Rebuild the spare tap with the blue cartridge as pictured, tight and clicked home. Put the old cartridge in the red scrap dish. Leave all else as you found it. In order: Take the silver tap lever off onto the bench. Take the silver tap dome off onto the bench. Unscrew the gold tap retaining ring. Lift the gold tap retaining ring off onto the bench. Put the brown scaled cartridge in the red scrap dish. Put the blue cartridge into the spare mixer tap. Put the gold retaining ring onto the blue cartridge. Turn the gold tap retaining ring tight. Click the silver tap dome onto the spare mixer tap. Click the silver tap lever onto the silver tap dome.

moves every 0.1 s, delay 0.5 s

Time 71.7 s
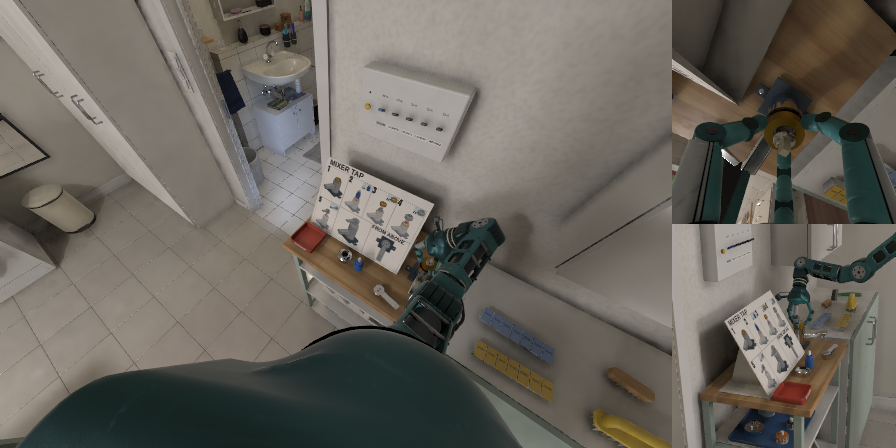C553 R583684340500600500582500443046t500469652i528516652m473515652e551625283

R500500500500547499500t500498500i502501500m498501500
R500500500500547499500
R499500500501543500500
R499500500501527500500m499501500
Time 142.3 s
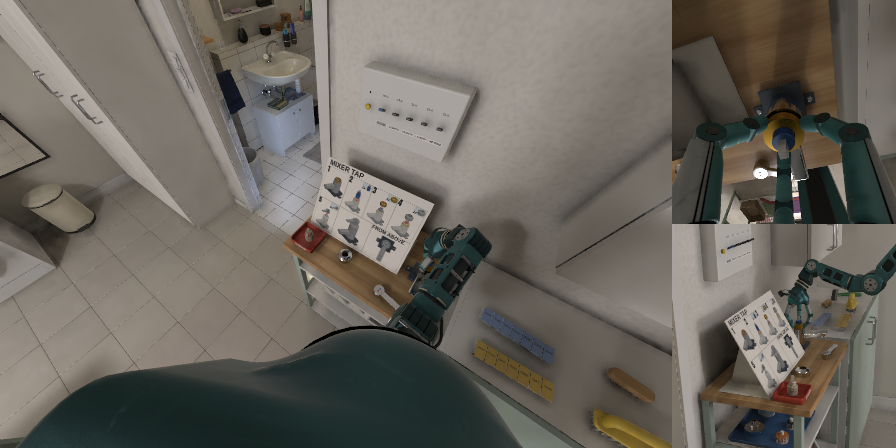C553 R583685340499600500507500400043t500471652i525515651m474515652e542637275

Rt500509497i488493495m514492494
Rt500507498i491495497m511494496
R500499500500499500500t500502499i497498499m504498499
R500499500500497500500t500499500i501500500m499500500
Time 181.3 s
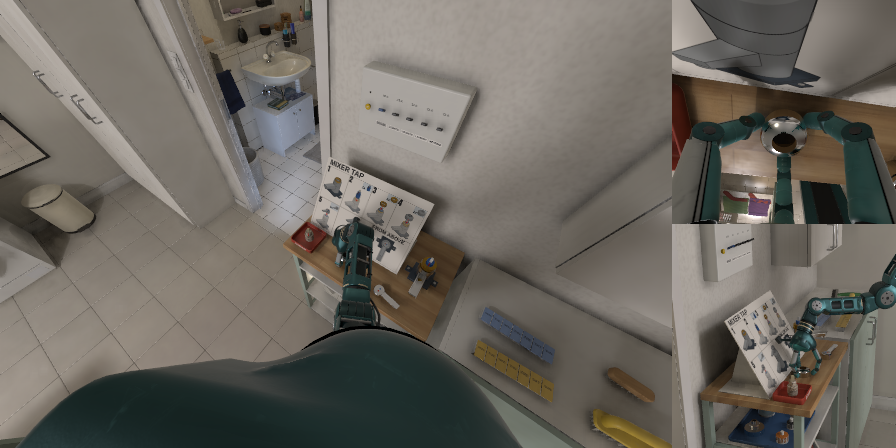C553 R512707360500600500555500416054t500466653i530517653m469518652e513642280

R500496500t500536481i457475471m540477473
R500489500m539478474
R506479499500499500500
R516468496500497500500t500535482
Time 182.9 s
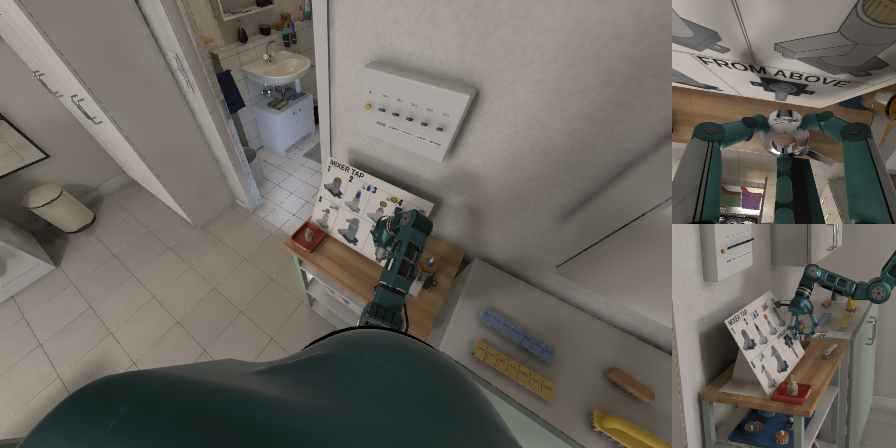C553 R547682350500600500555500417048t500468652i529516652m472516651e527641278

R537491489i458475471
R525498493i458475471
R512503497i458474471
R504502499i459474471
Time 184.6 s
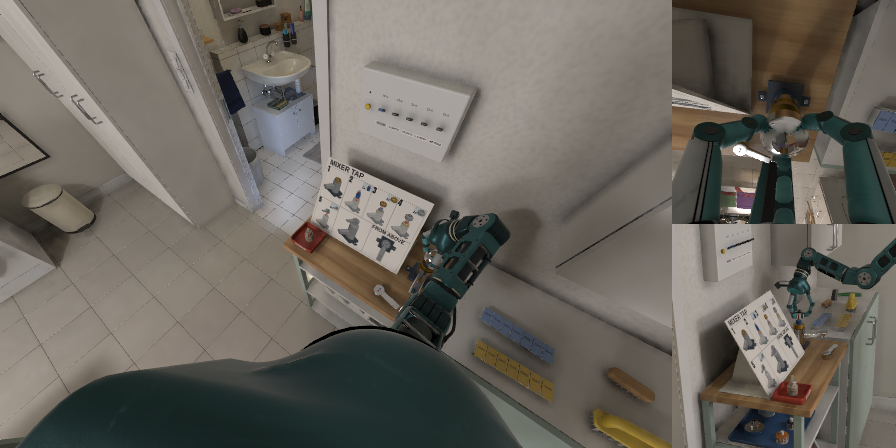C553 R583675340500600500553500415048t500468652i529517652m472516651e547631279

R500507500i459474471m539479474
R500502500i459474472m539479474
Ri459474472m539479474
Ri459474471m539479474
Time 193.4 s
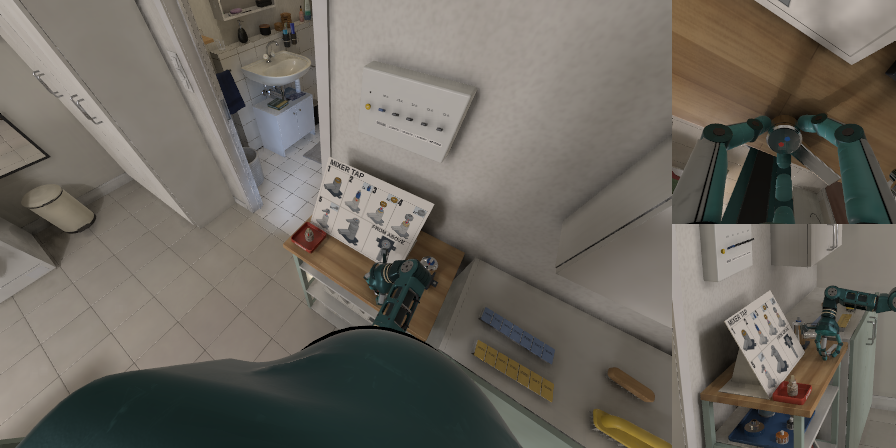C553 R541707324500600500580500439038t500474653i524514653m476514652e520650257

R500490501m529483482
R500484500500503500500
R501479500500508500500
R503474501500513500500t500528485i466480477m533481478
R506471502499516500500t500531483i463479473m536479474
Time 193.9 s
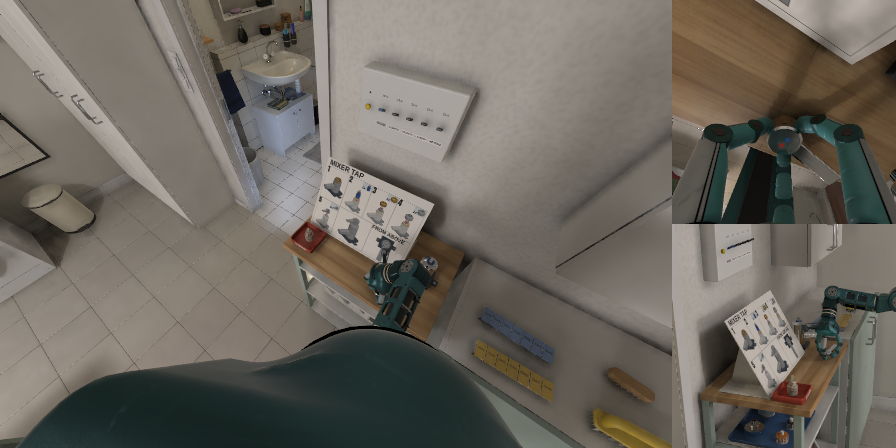C553 R541708324500600500580500439033t500476652i522513652m478513652e520650257

R509472503499518500500t500534480i460477469m539478470
R513474505500518500500t500533480
R516476506500518500500
R518479507500518500500m539477469
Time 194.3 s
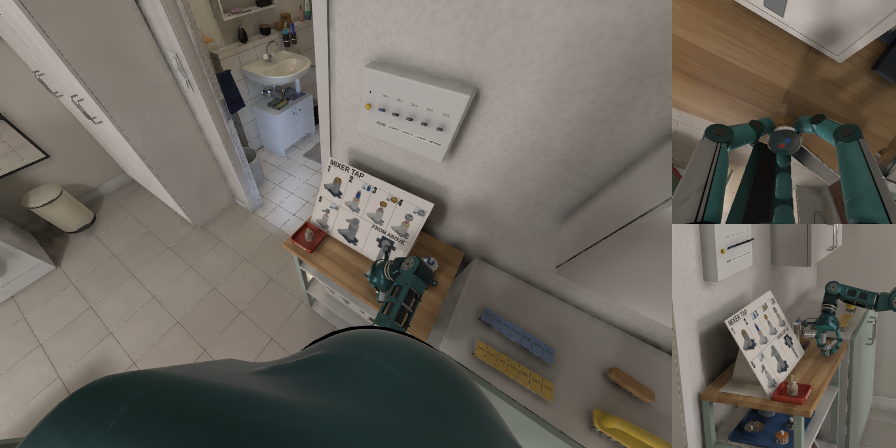C553 R541701324500600500576500435033t500477652i522513652m478513652e520650257

R519483508500518500500
R521486508500518499500
R522488508500518499500
R523489509500518500500
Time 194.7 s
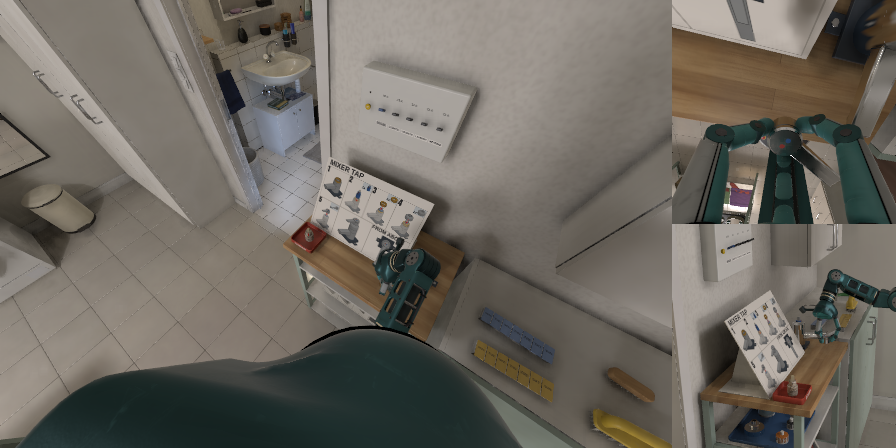C553 R545689325500600500557500418032t500478652i521512652m478513652e521649258

R524489509500518500500
R524489509500518499500
R524490509500518499500
R524490509500518499500
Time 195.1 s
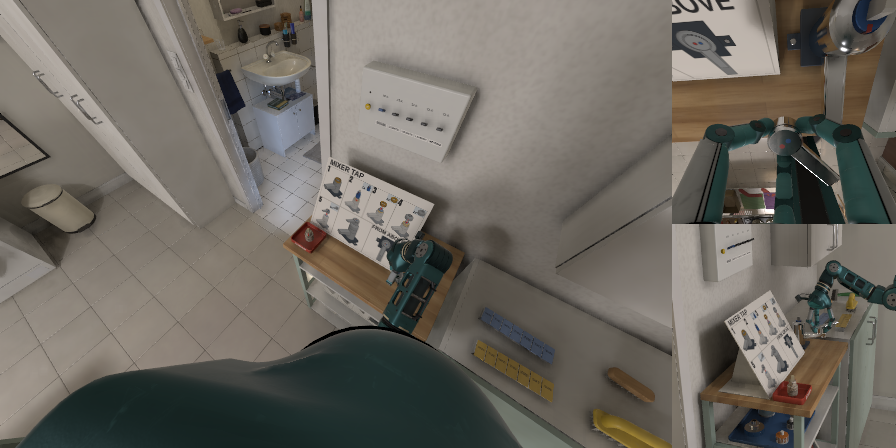C553 R553682329500600500533500405032t500478652i521512652m478513652e524648261

R525490509500518500500
R525490509500518500500
R524492509500517499500
R524494509500517499500
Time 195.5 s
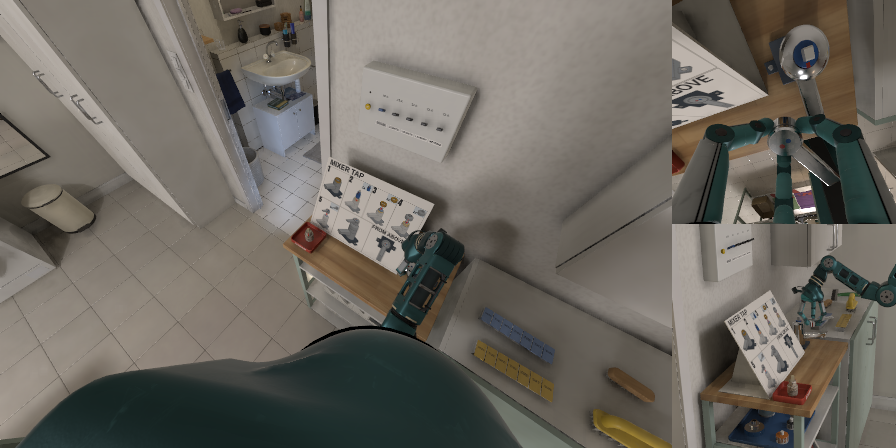C553 R564677333499600500506500400032t500478652i521512652m478513652e529645266

R519497507500514500500
R512501504500509500500
R506503502500505499500t500532481i460478470m540478469
Ri460478470
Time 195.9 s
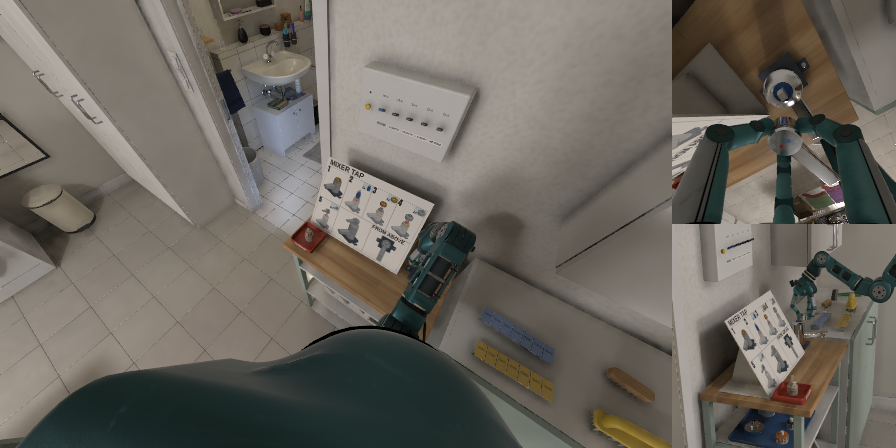C553 R574673337499600500478500402032t500478652i521512652m478513652e534642272

Ri460478470
Ri460479470
Ri460479470
R500500501i460479470m540478468
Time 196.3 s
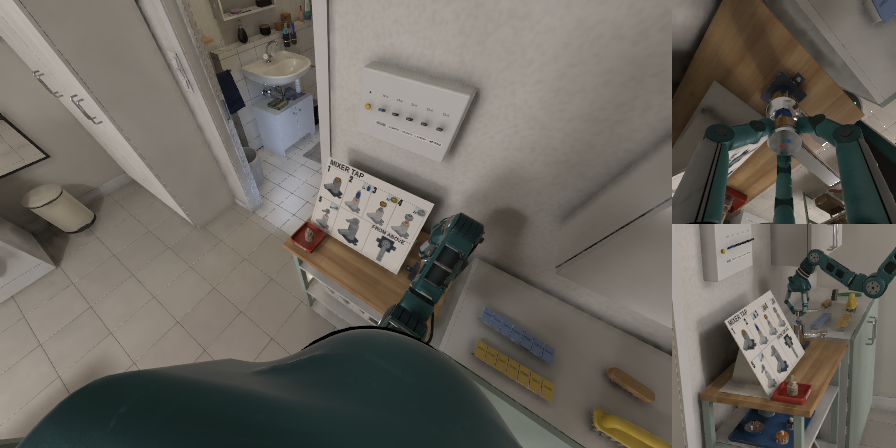C553 R582672340499600500459499409032t500478652i521512652m478513652e537638275

R501502501i460479470m540478468
R501504501i460479470m540478468
R501507500i460479470
R500507500i460479470m540478468
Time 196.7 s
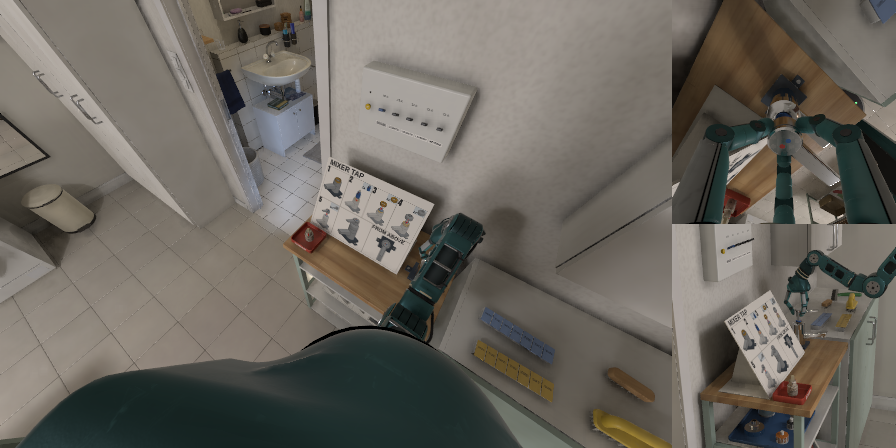C553 R583672340500600500457500410032t500478652i521512652m478513652e537638276

Ri460479470m540478468
Ri460479470m540478468
Ri460479470m540478468
Ri460479470m540478468
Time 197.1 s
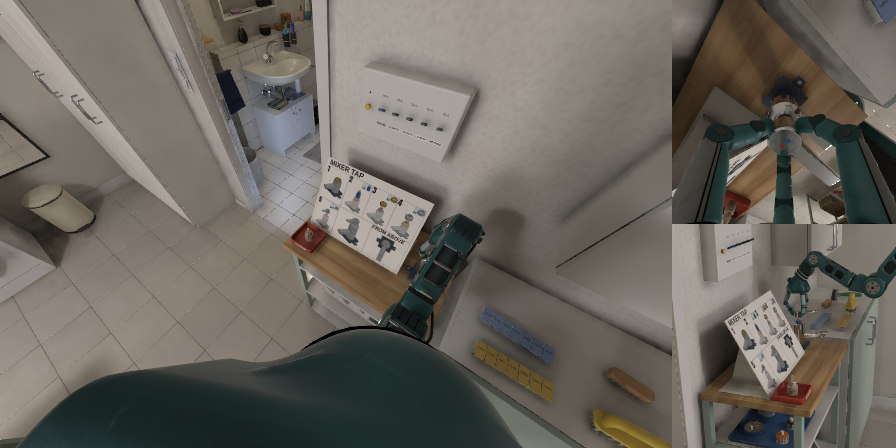C553 R583674340500600500457500409032t500478652i521512652m478513652e537638276

R500502500i460479470m540478468
R500506500i460479470m540478468
R500509500i459479470m540478468
R500509500i459479470m540478468
R500508500i460479470m541478468
R500509500i459480470m540478469
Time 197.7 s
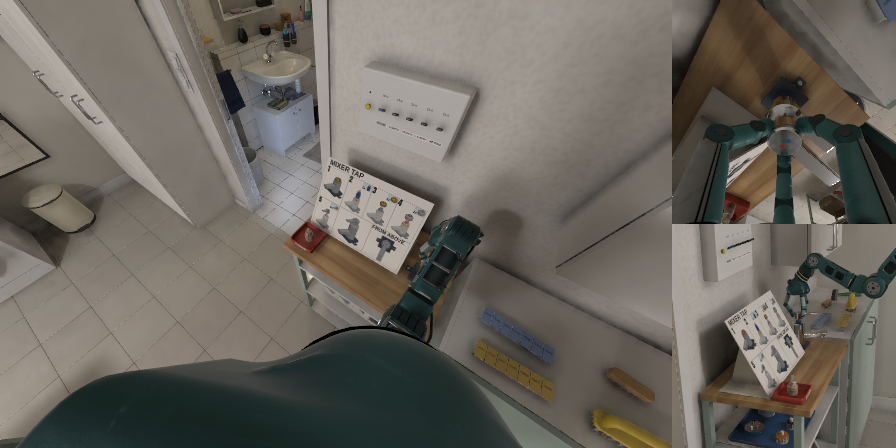C553 R584675340500600500457500409032t500478652i521512652m478513652e537638275

R500511500i459480470m540478469
R500513500i459480470m540478469
R500514500t500531482i459480470m540478469
Rt500532480m539478471
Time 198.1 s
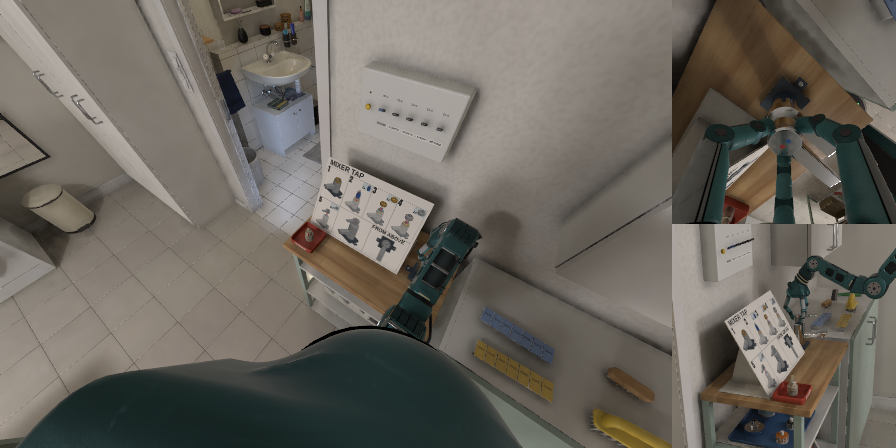C553 R584678341500600500458500409032t500478652i521512652m478513651e537639275

hold
hold
R500507500
R500502500
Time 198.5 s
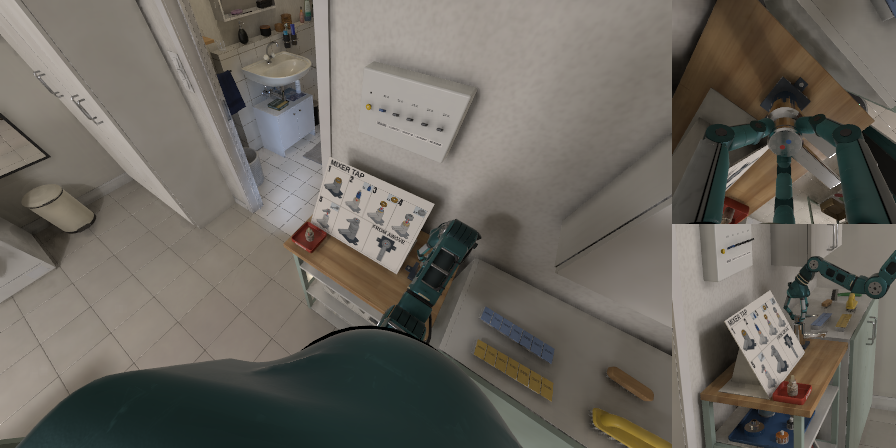C553 R584679342501600501458501409031t500478651i521512651m477513651e537639276

R500500500
R500498500
R500497500
R500497500
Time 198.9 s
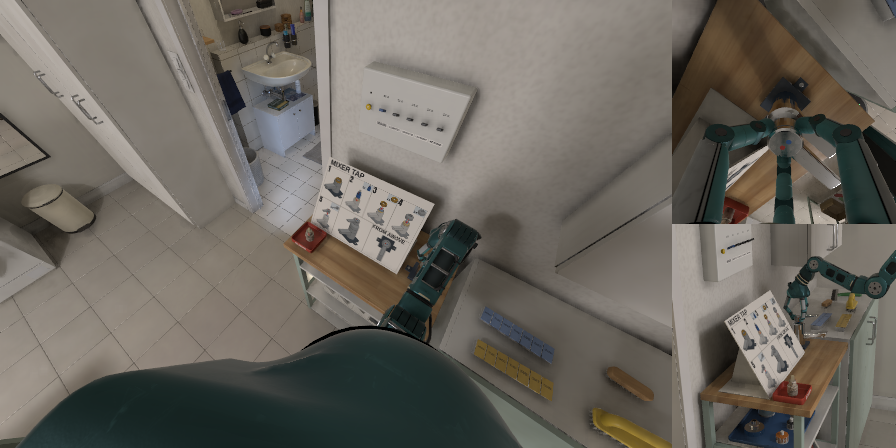C553 R584679342501600501458501409031t500479651i521512651m477513651e537639276

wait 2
R500498500t500517492i478487488m522487489
R500499500t500499500i499500500m501500500
Ri501500500m499500500
Rt500499500i501500500
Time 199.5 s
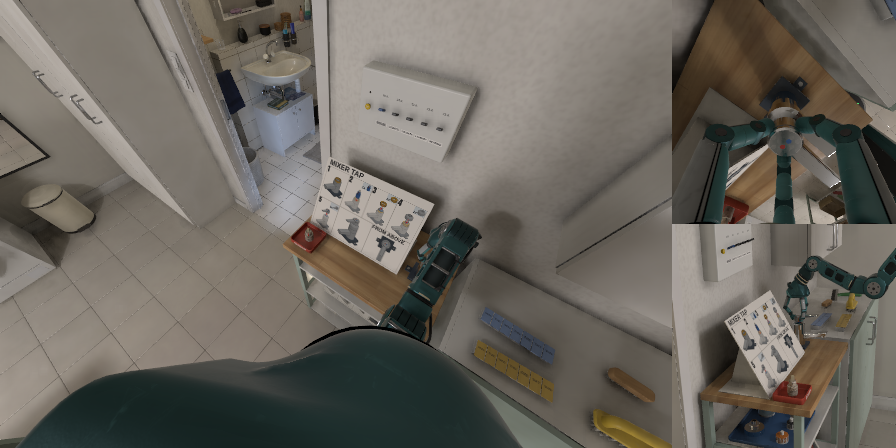C553 R583678340500600499458499409031t500478651i521512652m477513651e537639275

R500499500t500499499i501500499m499500499
R500496500t500498499i501501499m499501499
R500493500t500490500i507504500m493504500
R499489500t500485501i512507500m487508500
R499483499t500481501i515509501m484509501
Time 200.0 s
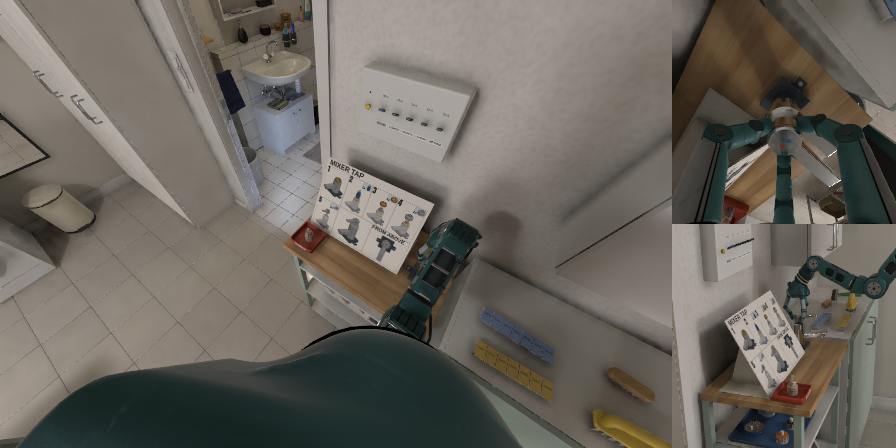C553 R584678341500600500458500409036t500476652i523513652m475514652e537639275

R500478499501500500500t500486501i512507501
R499482499505500497500i507504500m495503500
R498489497509500493500
R495492494512500491500
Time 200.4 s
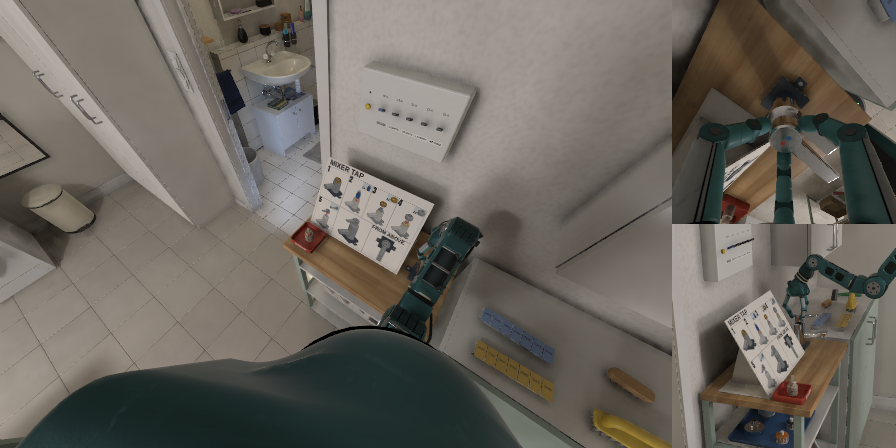C553 R584676340500600500458500409043t500472651i526515652m473516651e537639275

R494492492515500489500t500499500
R493492490516500488500
R492492489516500488500
R491491489515500489500
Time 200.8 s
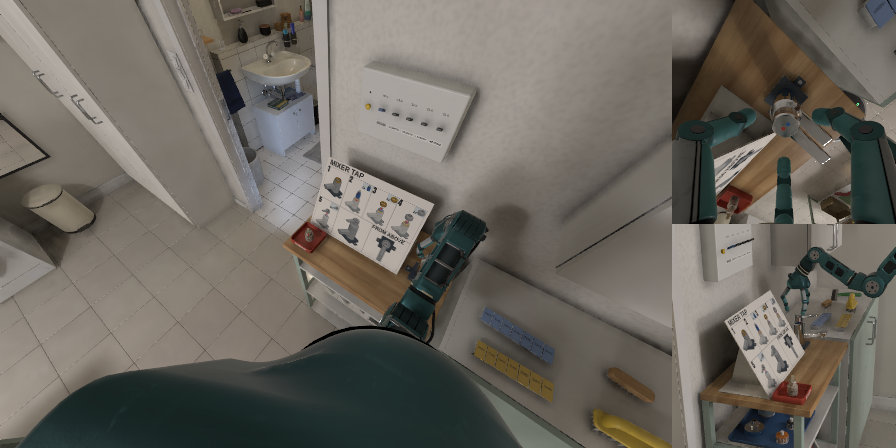C553 R583668340502600503458504410078t500453653i540523653m458524652e537638275

R490490487515500489500
R488488484512500491500
R486485480508500494500
R481479474
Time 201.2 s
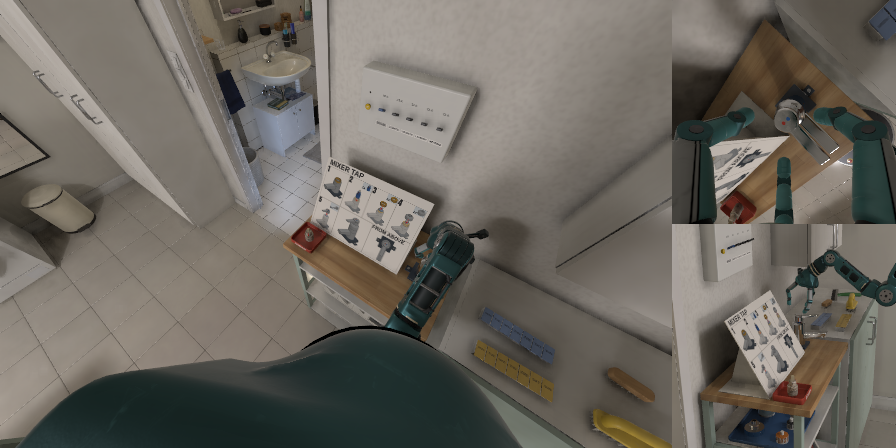C553 R582665338518595524460529413079t500452653i541524652m458524652e528646263

R478476470500500500500
R482481476498500501500
R488488484498500502500
R494495493
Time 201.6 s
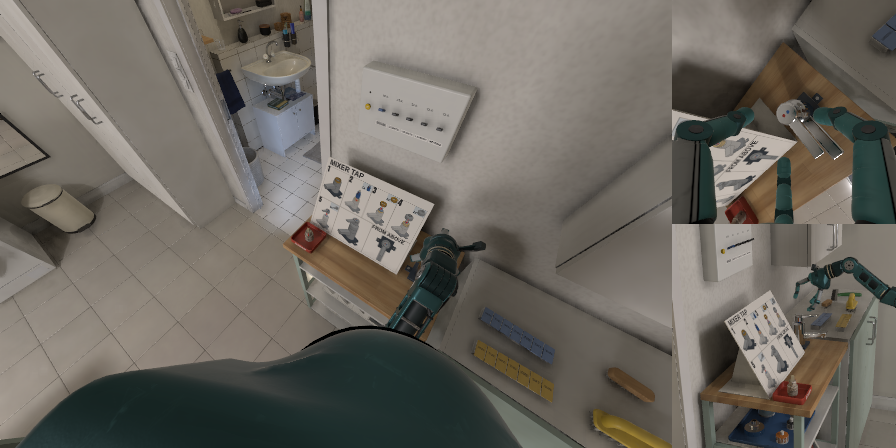C553 R578659332532584543467553422080t500452653i541524652m458524652e516652249

R499499498
R500500500
hold
hold
